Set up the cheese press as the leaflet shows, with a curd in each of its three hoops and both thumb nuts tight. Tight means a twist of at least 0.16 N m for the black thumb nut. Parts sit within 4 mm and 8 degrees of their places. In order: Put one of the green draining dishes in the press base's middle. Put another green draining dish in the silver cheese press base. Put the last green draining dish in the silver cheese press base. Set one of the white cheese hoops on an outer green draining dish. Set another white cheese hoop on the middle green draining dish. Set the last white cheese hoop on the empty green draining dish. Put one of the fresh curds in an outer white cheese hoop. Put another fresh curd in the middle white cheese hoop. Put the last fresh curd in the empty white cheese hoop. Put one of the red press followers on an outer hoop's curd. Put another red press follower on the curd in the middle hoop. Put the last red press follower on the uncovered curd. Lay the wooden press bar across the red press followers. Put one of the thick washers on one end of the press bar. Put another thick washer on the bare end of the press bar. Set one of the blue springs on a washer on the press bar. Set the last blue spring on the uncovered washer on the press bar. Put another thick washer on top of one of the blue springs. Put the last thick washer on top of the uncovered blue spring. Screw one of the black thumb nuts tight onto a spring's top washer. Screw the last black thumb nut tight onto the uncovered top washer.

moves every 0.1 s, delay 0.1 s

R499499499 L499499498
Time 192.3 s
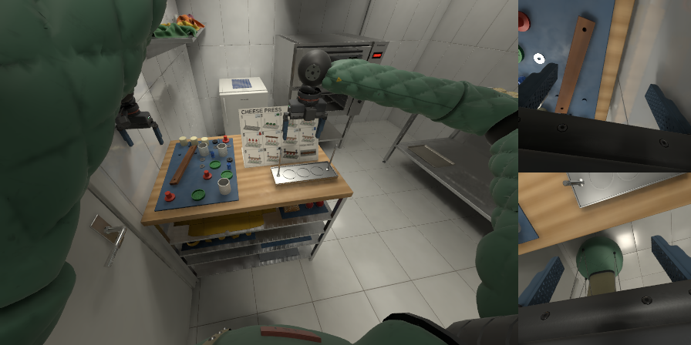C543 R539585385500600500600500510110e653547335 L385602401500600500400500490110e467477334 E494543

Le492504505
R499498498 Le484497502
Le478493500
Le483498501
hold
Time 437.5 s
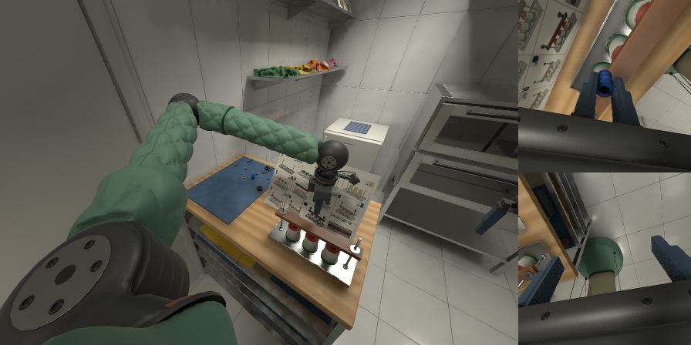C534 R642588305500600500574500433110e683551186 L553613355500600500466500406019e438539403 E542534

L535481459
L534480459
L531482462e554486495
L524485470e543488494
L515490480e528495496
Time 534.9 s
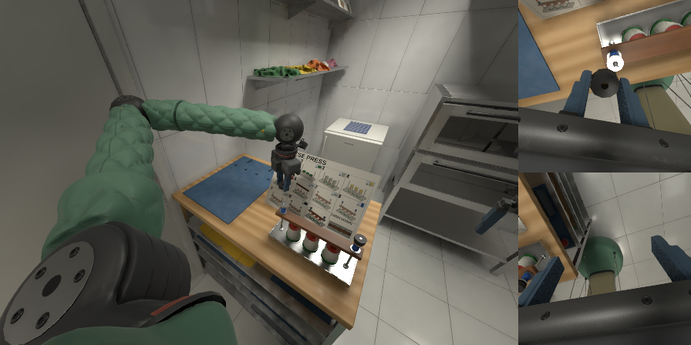C534 R643587305500600500574500433110e683551187 L523600371500600501544501410033e398539391 E542534

hold
L499499498500500500500
hold
hold
hold
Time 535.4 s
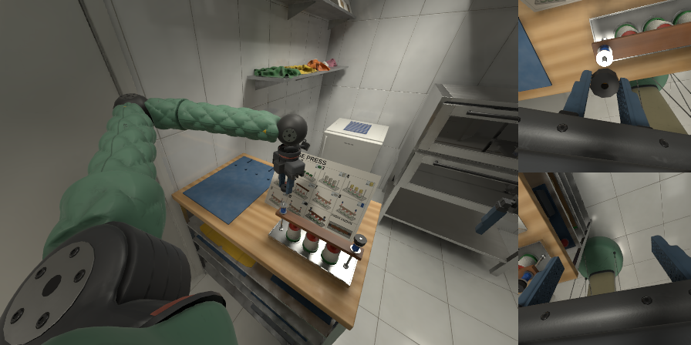C534 R643587305500600500574500433110e683551187 L524599368500600500547500412033e400538391 E542534

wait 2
L500508499
L500518499
L500523498
L500522498
L500517498
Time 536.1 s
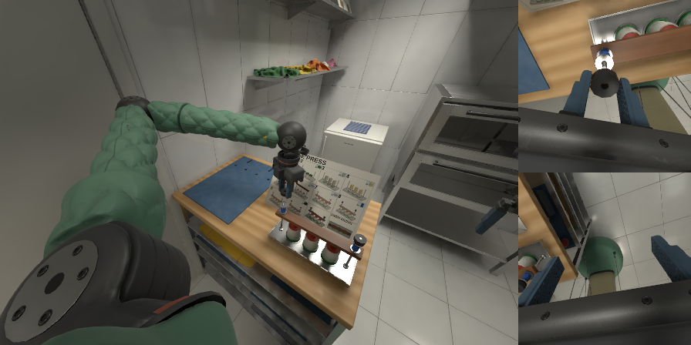C534 R643587305500600500574500433110e683551187 L524606368500600500547500412033e401540392 E542534

L500510499
L499506499e506498502
L499504498e506497502
L500504498e507500503
L500505499
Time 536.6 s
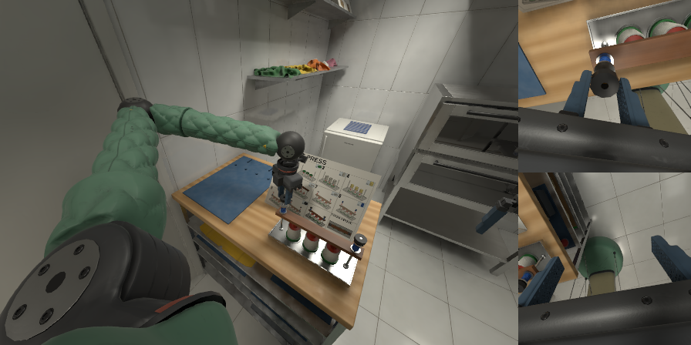C534 R643587305500600500574500433110e683551187 L524612368500600500547500412033e401541392 E542534

L500505499
L500505498
L500503498
L500502499
L500501498
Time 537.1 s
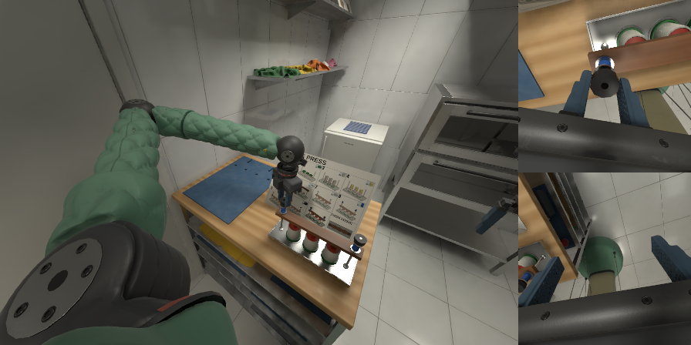C534 R643587305500600500574500433110e683551186 L524615368500600500547500412033e402543392 E542534

L500500498
hold
hold
L500500498500517500500
L500500498500534500500
L500500498500546500500e505500503
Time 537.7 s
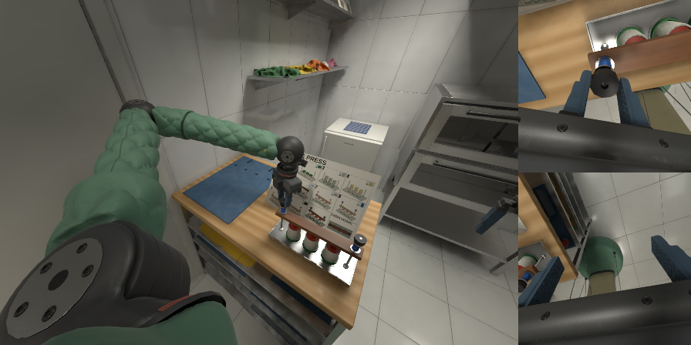C534 R643587305500600500574500433110e683551187 L524615368500600500539500408033e401543393 E542534

L500500498500552500500
L500500498500555500500e505499503
L500500498500556500500
L500500498500555500500e507498502
L500500498500556500500
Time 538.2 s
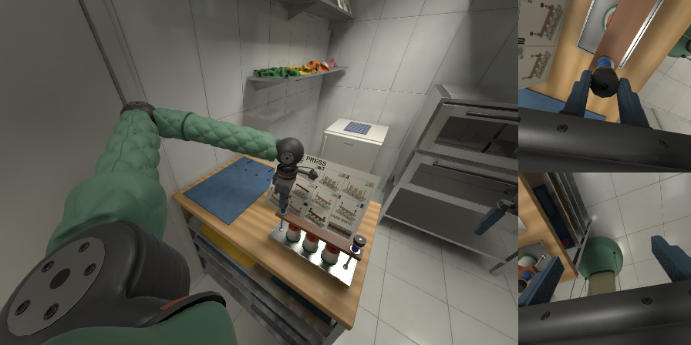C534 R643588305500600500574500433110e683551187 L524617368500600500451500413033e401544393 E542534

L500500498500555500500
L500500498500556500500e505501503
L500500498500556500500
L500500498500556500500e505499503
L500500498500555500500
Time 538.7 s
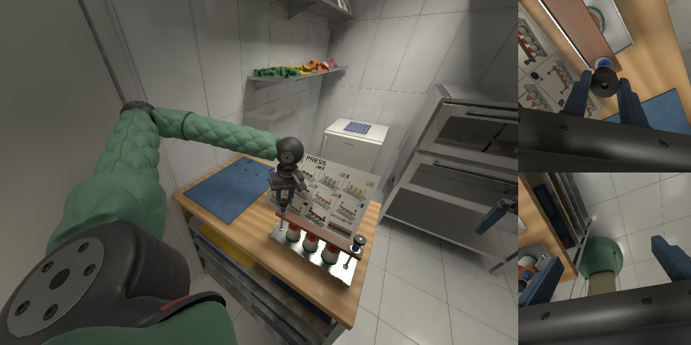C534 R643588305500600500574500433110e683551187 L524616368500600500400500496033e401544393 E542534

L500499498500555500500e507499502
L500499498500556500500
L500499498500555500500e507500502
L500499498500555500500
L500499498500550500500
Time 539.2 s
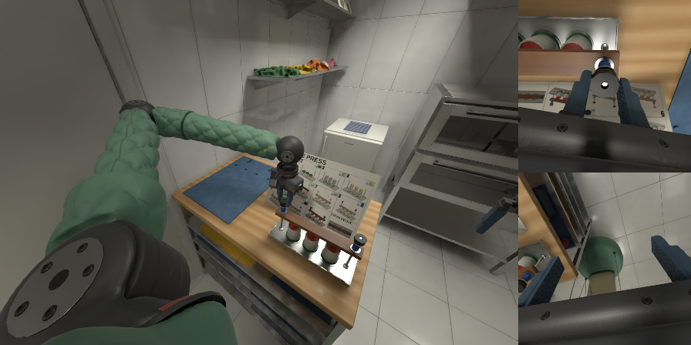C534 R643587305500600500574500433110e683550187 L524615368500600500443500582033e401543392 E542534

L500499498500542500500e507498503
L500499498500528500500
L500499498500513500500
hold
hold
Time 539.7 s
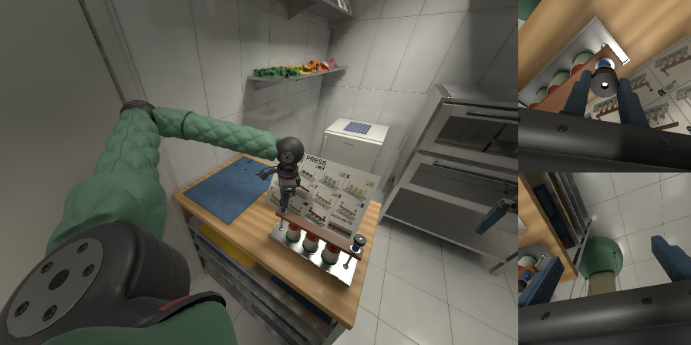C534 R643588305500600500574500433110e683551187 L524616368500600500502500600033e402543393 E542534

L500499498500500500510
L500499498500500500509
hold
hold
hold
L499499499500489500500
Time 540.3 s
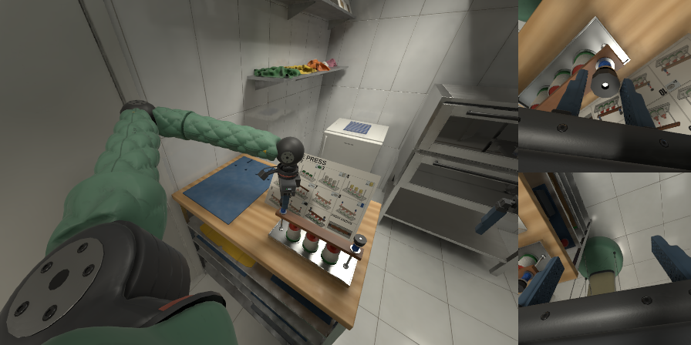C534 R643588305500600500574500433110e683551187 L524616368500600500502500600042e402543393 E542534

L499499499500473500500
L499498499500459500500e507499502
L500498498500449500500
L500498498500444500500
L500499498500443500500e506500503
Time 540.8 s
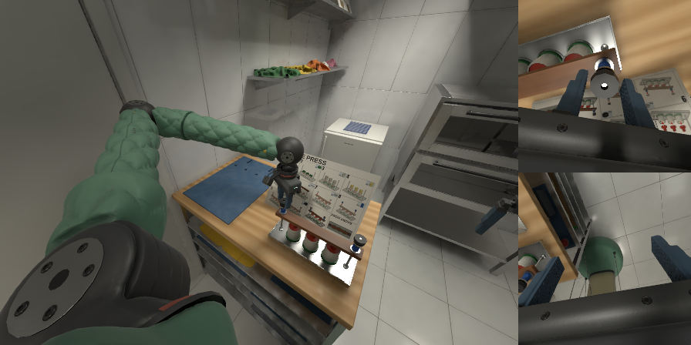C534 R643588305500600500574500433110e683551187 L524616368500600500450500587042e401543393 E542534

L500499499500444500500
L500499499500444500500e506496502
L499499499500443500500
L500497499500443500500
L500498498500444500500e505501503
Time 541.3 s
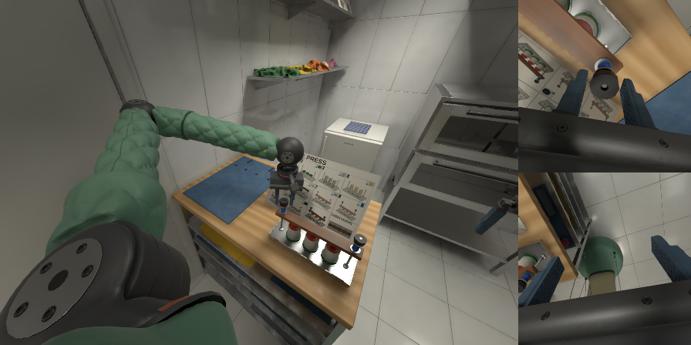C534 R643587305500600500574500433110e683551187 L524616368500600500400500501042e401543392 E542534

L500499498500444500500
L500499498501443500500e507498503
L500499499500444500500
L500498499500443500500e507497502
L499498499500443500500
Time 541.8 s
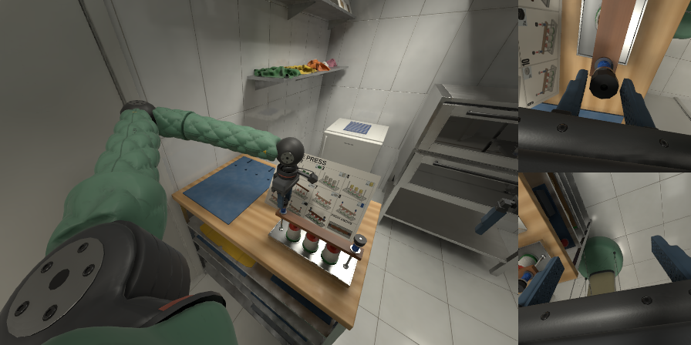C534 R643588305500600500574500433110e683551187 L524616368500600500447500415042e401543393 E542534

L500498498501444500500
L500499498500444500500e506500503
L500499498500443500500
L500498499500442500500e506498503
L499499499500444500500
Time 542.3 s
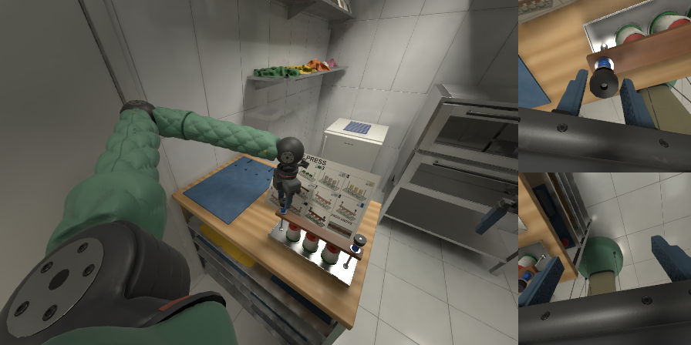C534 R643588305500600500574500433110e683551187 L524616368500600500547500412042e401543393 E542534

L500498499500444500500
L500499498500444500500e506498502
L500498498501443500500
L500498498501444500500
L500498499500447500500e505501503
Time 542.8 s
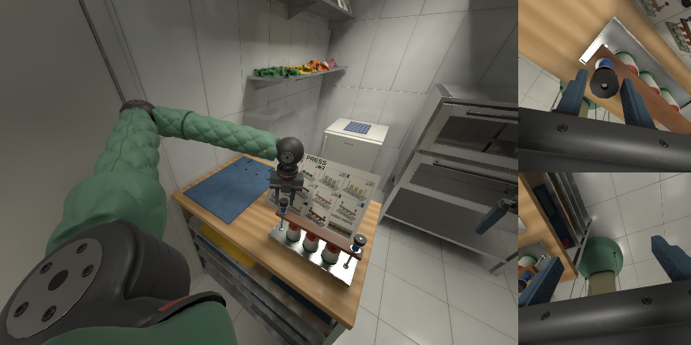C534 R643587305500600500574500433110e683551187 L524616368500600500600500495042e401543392 E542534

L500499499500453500500
L500499499500462500500
L499499498500474500500e506498502
L499498499500485500483
hold
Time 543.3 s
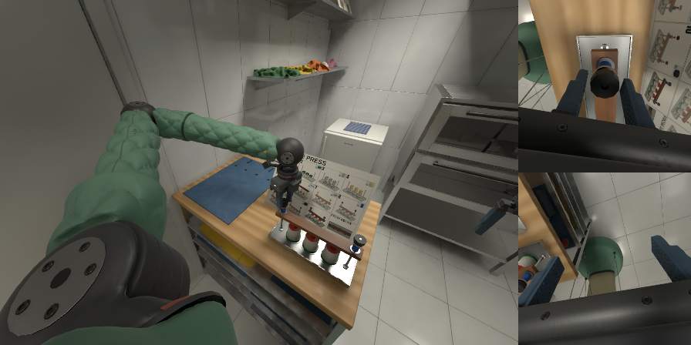C534 R643588305500600500574500433110e683551186 L524616368500600500576500565042e401544393 E542534

L500498498500498500500
L500499498
L500499498500509500500
L500499498500525500500
L500499498500540500500e505500503
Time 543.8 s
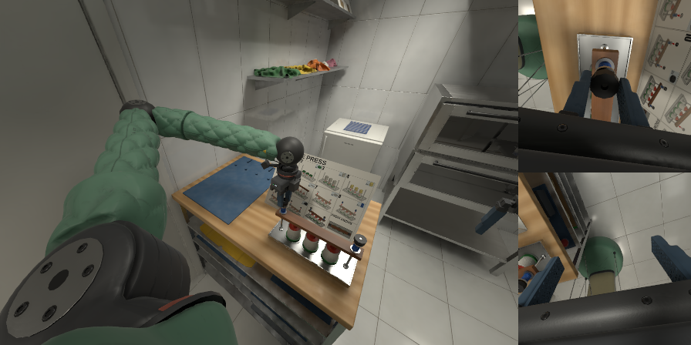C534 R643588305500600500574500433110e683551186 L524616368500600500575500566033e401543392 E542534

L500499498500551500500
L500499498500555500500e506498502
L500499498500555500500
L500499498500556500500
L500499498500557500500e506499503
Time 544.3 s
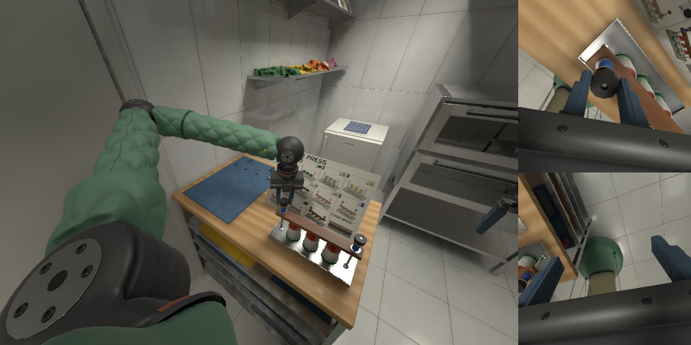C534 R643587305500600500574500433110e683551187 L524615368500600500599500485033e401542392 E542534

L500499498500557500500
L500499498500557500500
L500499498500557500500e506498502
L500499498500557500500
L500499498500556500500
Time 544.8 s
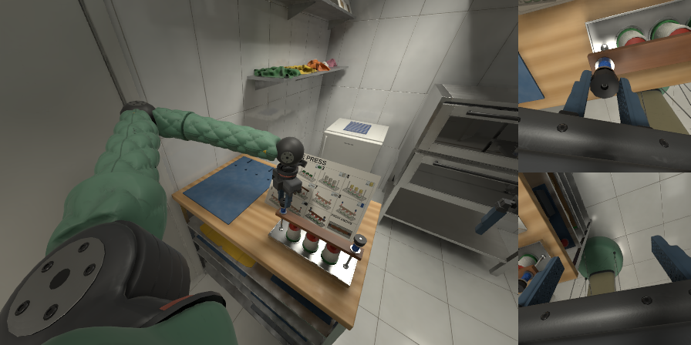C534 R643587305500600500574500433110e683551187 L524616368500600500537500407033e402543392 E542534

L500499498500556500500e506500503
L500499498500556500500
L500499498500556500500
L500499498500557500500e505500503
L500499498500556500500
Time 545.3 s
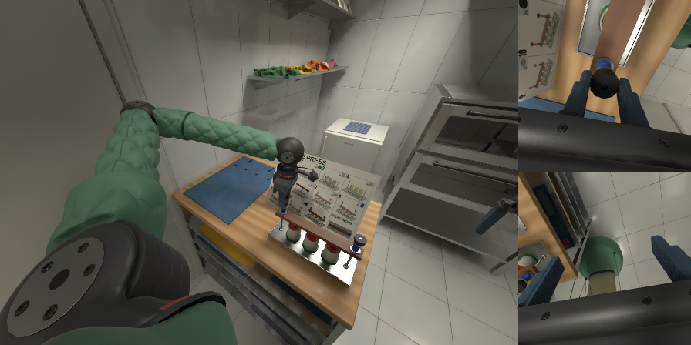C534 R643588305500600500574500433110e683551187 L524616368500600500439500420033e401544393 E542534

L500499498500557500500e506498502
L500499498500557500500
L500499498500556500500e507499502
L500499498500556500500
L500499498500556500500
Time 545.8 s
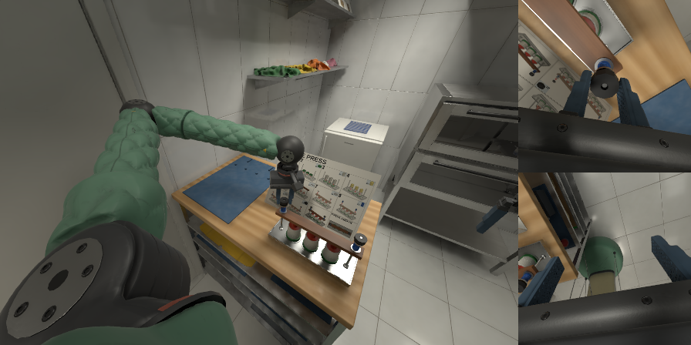C534 R643587305500600500574500433110e683550187 L524615368500600500401500511033e401542392 E542534

L500499498500556500500e506500503
L500499498500557500500
L500499498500557500500e505499503
L500499498500552500500
L500499498500543500500
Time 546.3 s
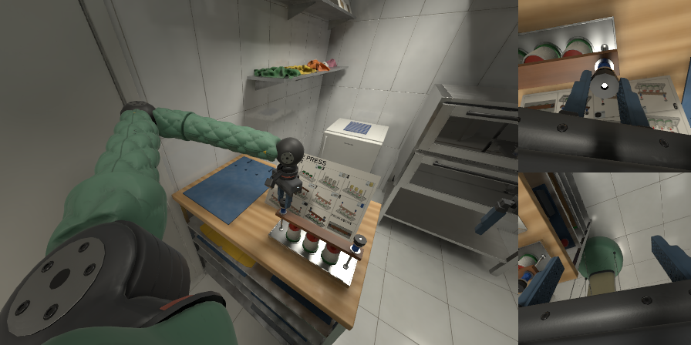C534 R643588305500600500574500433110e683551186 L524617368500600500458500591033e401544393 E542534

L500499498500530500500e507498502
L500499498500514500500
hold
hold
hold
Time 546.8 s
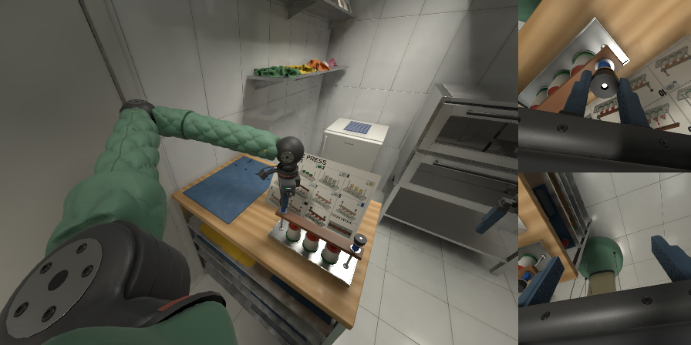C534 R643587305500600500574500433110e683551187 L524616368500600500502500600033e401543392 E542534

L500499498500499500510
L500499498500500500509
L500499498500500500500
hold
L500498499500491500500
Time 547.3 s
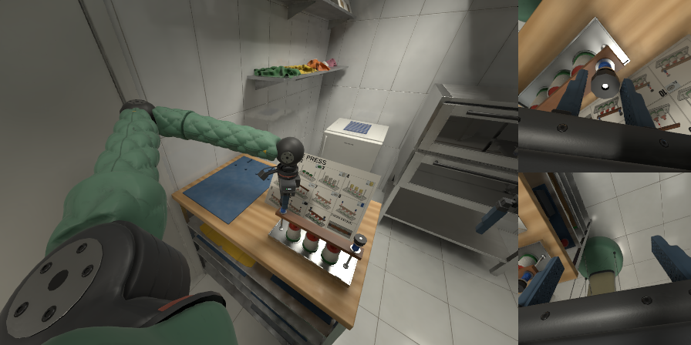C534 R643587305500600500574500433110e683551187 L524616368500600500502500600042e402543393 E542534

L500498499500475500500
L500498499500460500500
L500498498500450500500e506500503
L500499498500445500500
L499499498500444500500e506498502
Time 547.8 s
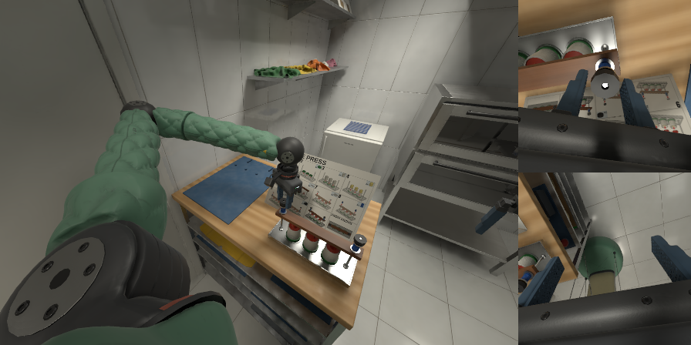C534 R643588305500600500574500433110e683551187 L524616368500600500443500582042e402544393 E542534

L499499499500444500500
L500498499501444500500
L500499499500444500500e507499502
L500499498500443500500
L500498499500443500500
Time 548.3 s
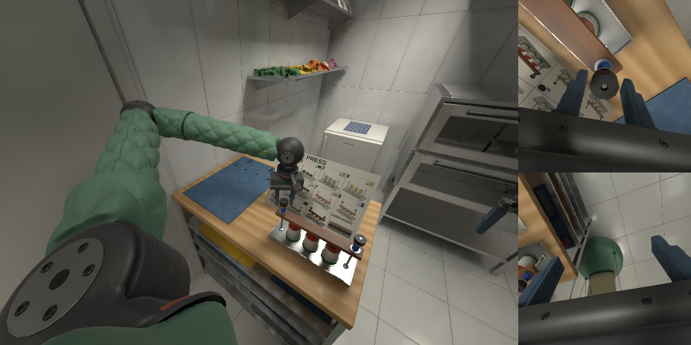C534 R643587305500600500574500433110e683550187 L524616368500600500400500493042e402543393 E542534

L500498498500443500500e505499503
L500498499501444500500
L500498498501443500500e506497503
L499499498500444500500
L500498499500444500500e506498502
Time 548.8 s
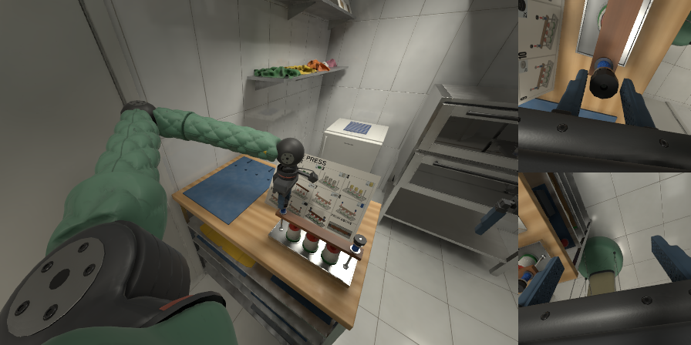C534 R643588305500600500574500433110e683551187 L524617368500600500454500411042e402543393 E542534

L500499499500443500500
L500499499501443500500
L499498498500442500500e506499502
L500498498500443500500
L500498499501444500500
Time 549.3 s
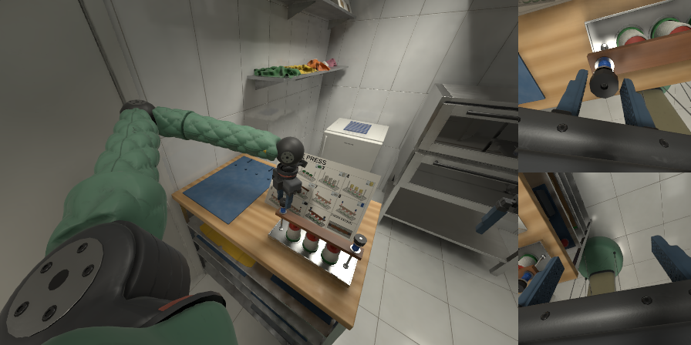C534 R643587305500600500574500433110e683551187 L524616368500600500554500416042e401543393 E542534

L500499499501444500500e506500503
L500499499500443500500
L500499498500444500500e504499503
L499499498500444500500
L500498499500447500500e507497502
